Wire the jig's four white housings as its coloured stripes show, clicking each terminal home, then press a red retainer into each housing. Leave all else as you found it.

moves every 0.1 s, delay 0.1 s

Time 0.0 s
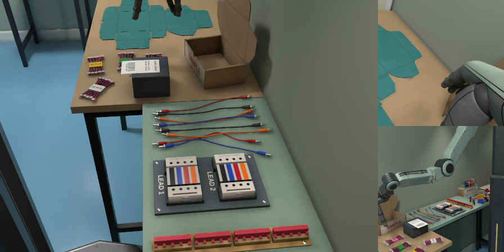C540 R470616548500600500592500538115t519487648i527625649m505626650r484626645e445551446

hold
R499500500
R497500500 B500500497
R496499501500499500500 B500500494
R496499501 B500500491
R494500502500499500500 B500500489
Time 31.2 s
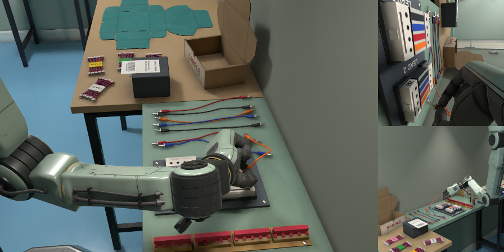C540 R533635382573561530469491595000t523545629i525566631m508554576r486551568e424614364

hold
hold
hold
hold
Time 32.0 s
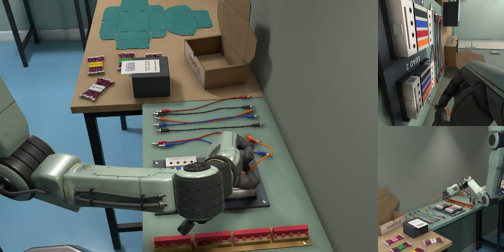C540 R533635382574560529469492595000t523545629i525566631m508554576r486551568e423614364

R502506501500501486500
R502505500500501486500
R501505500
R500506500500500497500
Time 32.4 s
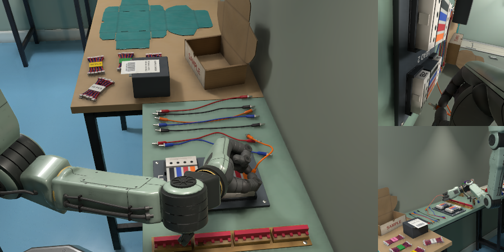C540 R534637382585545528470498595000t523545629i525566631m508554576r486551568e417616366

R500505500
R500504500
R498503500
R496502500
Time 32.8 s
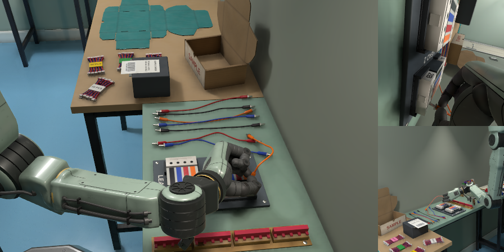C540 R534639382586543528470498595000t522545629i525566631m508554576r486551568e416616366

R496502500
R496502499
hold
hold
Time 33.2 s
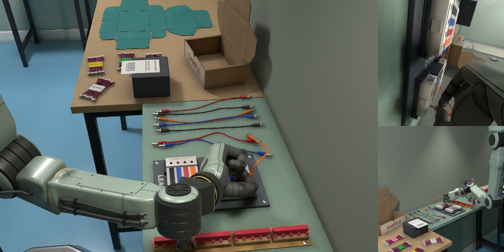C540 R533639382586543528469498595000t521544630i525565631m508554576r486551568e415616367

hold
R499503500t503514493i503485490m500499501
R499505500t504519489i505481486
R499507500t504520488
R499508500t504521488i504480485m500500499
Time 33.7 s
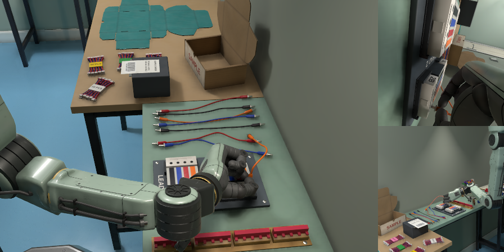C540 R533640382586543528470498595000t521544630i525565631m508554577r486551568e415616367

R499510501
R499512501
R499512501
R499514500t504521487i504481487
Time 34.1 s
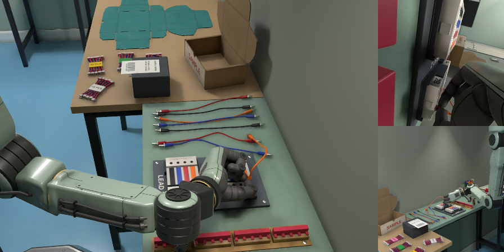C540 R533642382586542528469498595000t521545630i525565631m508554576r486551568e415616367

R499516500
R499517501
R499513501
R499509501
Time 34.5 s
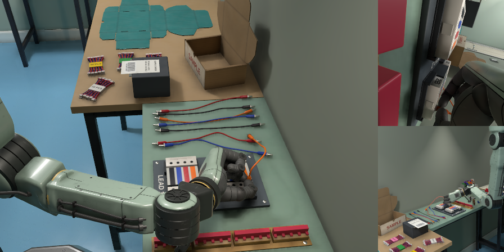C540 R533642382586542528469499595000t521545629i525566631m508554576r486551568e415616367

R500506501
R500504501
R499503500
R499503500500500501500
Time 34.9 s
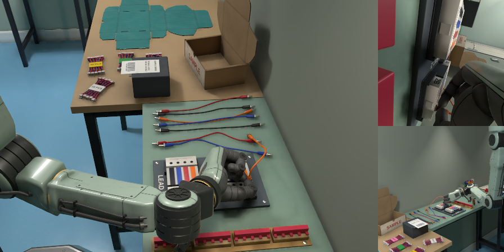C540 R533642382586543528469499595000t521545629i525565631m508554576r486551568e415616367

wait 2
Rt502511494i502489494
R499502500t499500500i500499500
R500501500t500499500i500501500
R499500500
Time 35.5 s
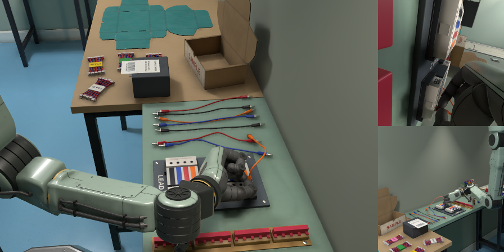C540 R533642382586544528469499595000t521545629i525566632m508554576r486551568e415616367

R495497499501501501500t500498500i500502499
R490491498501503503500t500498500i500502500
R485483498502506506500t500495500i499505500m500500501r500500501
R484478499504509509500t501494500i499507500m500499506r500498505
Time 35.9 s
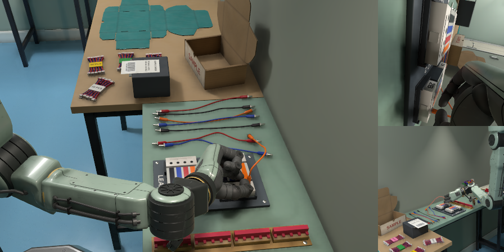C540 R528638381584547525474495597000t521542630i524569631m508554576r486551568e411616368

R490484505504511511500t501496499m500498509r500499506
R499492511504512511500m500499510r500499506
R504497515504512511500m500500507r500499507
R505499516505512511500m500501504
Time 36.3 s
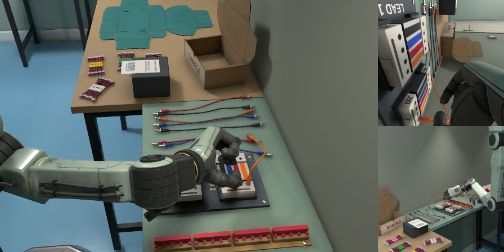C540 R526634385578561513494487599006t522538629i524574631m508552586r486549575e406617370

R505500517506512512500m500500503r500499504
R506501518506512511500m500500502
R507501518506513511500
R507501518506513511500
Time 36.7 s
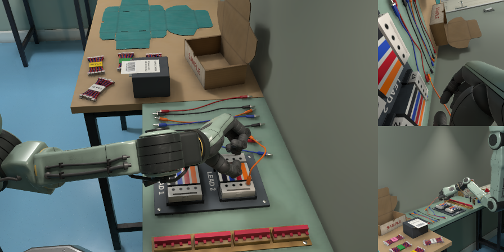C540 R529635392568573505516479596006t522538629i524575631m508552589r486548579e406617371

R506501518506512510500
R506502518506512510500
R506502518506513511500
R505502518506513511500
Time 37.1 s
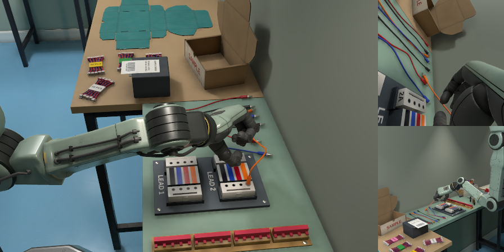C540 R531636399557582500536476590006t522538629i524575631m508552589r486548579e408617371

R505502518506513510500
R505502517505513510500
R505501517505513510500
R506501516505513510500
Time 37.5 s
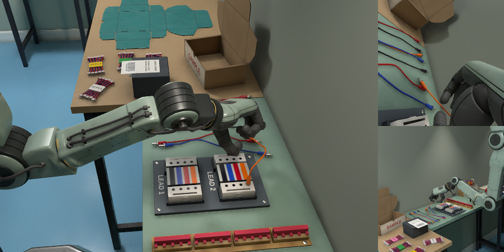C540 R532637407542591497557477579006t522538629i524575631m508552589r486548579e412616372

R507501515505514510500
R507501515505514511500
R508500514505514510500
R508500513504514510500
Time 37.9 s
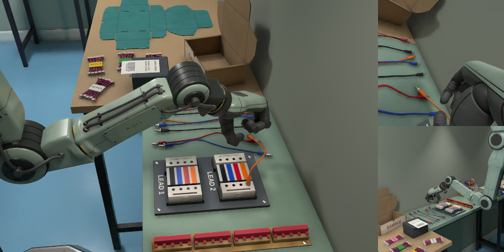C540 R535638414524597497578483560006t522538629i524575631m508552589r486548579e422615376

R508501512504514510500
R508501512505514509500
R508503511505514508500
R507507510505514508500
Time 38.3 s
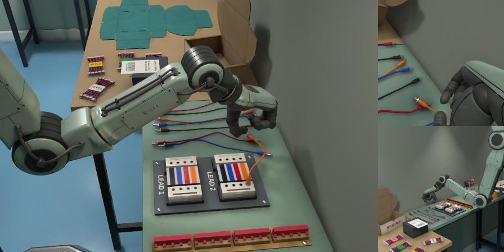C540 R538639420509600500591492540006t522538629i524575631m508552589r486548579e430613380

R506510508505514508500
R504512506505513506500
R502511503504509504500
R501509501502505502500
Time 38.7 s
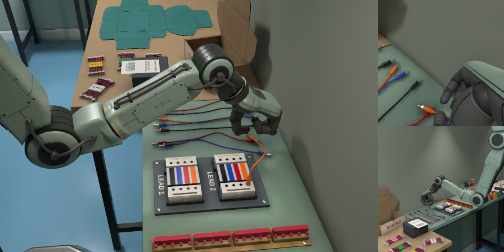C540 R539644423499600506597499522006t522538629i524575631m508552589r486548579e433611382

hold
R500501500500501500500
hold
hold
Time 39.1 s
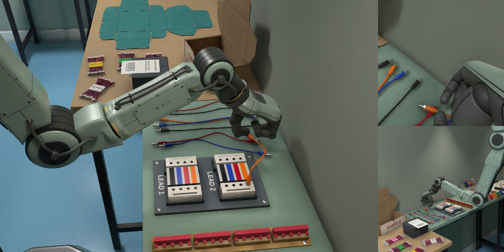C540 R540645423499600507598500520006t522538629i524575631m508552589r486548579e433611382

R500504505
R500508509500499500500
R500509510
R500509510500499500500
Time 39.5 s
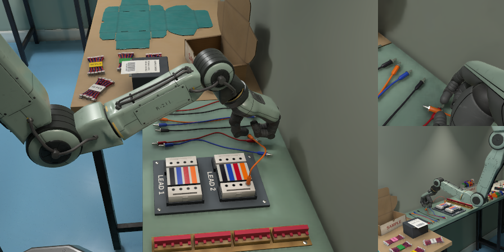C540 R540648426498600507598500521006t522538629i524575631m508552589r486548579e433611383

R500508505
R501508499
R501506497
R500504498
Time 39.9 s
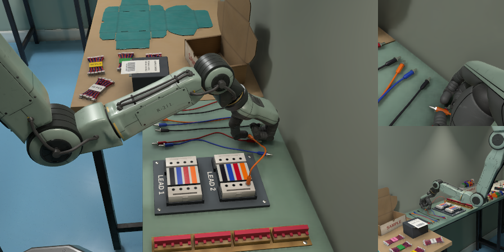C540 R540651427498600507598500521006t522538629i524575631m508552589r486548579e433611383

hold
hold
hold
Rt500503500i500496500
Rt501505500i501495500
